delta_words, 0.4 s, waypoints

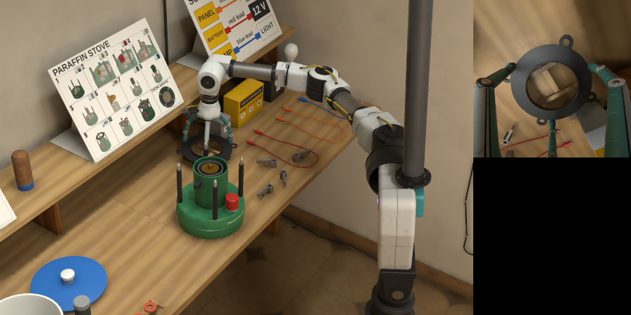R -74 1489 2066, -4 100 3, 3 -3 100, 168, tips 0 -91 200, 78 46 200, -78 46 200. Base. Camera 1534, 1 59 80, 100 -2 0

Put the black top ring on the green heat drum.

R right 6 up 13 near 8 tipaway 0 close 15t500523505i467480506m533482506 B500500500
